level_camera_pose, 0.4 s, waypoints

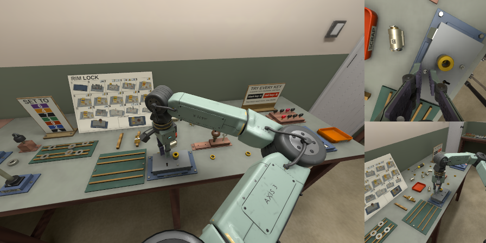R -67 435 351, 0 100 0, 56 0 -83, 13. Base. Camera 490, 0 61 79, 100 0 0
R483609338500600500556500417013 B500500500

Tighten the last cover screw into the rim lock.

R484609337500600500600500500013
